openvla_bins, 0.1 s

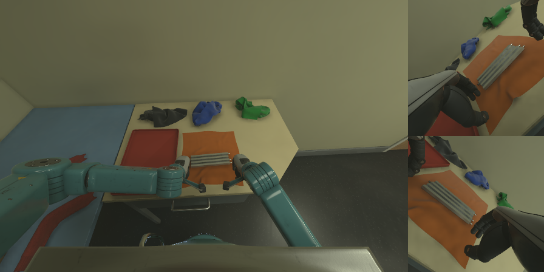R 132 151 608, 0 62 78, 0 -78 62, 28, tips 15 26 124, 21 68 125, 4 69 125. L -74 156 605, 0 62 79, 0 79 -62, 37, tips 15 -22 124, 21 -74 126, 4 -74 126. Base. Head 0 52. Camera 1428, 0 -62 -78

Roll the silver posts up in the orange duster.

128 129 129 128 128 128 79 128 128 128 128 128 128 128 128 128 128 130 129 128 128 128 83 128 129 128 128 128 128 128 128 128 128 128 128 128 128
